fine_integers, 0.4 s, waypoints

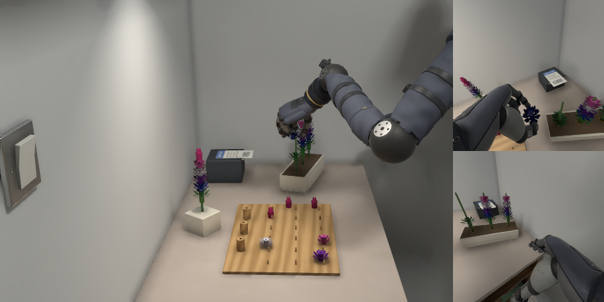R 335 -147 104, 34 37 -86, 78 -63 3, 96, tips 15 -12 123, 21 106 124, 4 106 125, -13 107 122, -28 104 102. L 544 80 195, 11 -41 -91, -97 -25 0, 21, tips 15 -23 124, 15 -72 125, 6 -45 62, -11 -43 56, -22 -42 51. Camera 115 1601 652, 36 -88 -30, -93 -37 -5
33536,-14737,10388,-25737,-12365,-7114,9600,1496,-1207,12305,2111,10568,12423,395,10634,12532,-1255,10670,12162,-2816,10436,10223,54403,7971,19459,22405,-17393,4970,2057,1480,-2299,12378,1496,-7196,12500,646,-4517,6231,-1055,-4251,5613,-2217,-4219,5107

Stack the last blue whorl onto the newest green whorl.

33549,-14698,10399,-25847,-12193,-7141,9600,1492,-1200,12307,2112,10562,12425,393,10631,12533,-1256,10666,12164,-2816,10434,10224,55736,1679,24120,19564,-20002,4419,482,1579,-3333,12157,1623,-6203,12298,650,-4435,6299,-1076,-4278,5612,-2179,-4220,5096
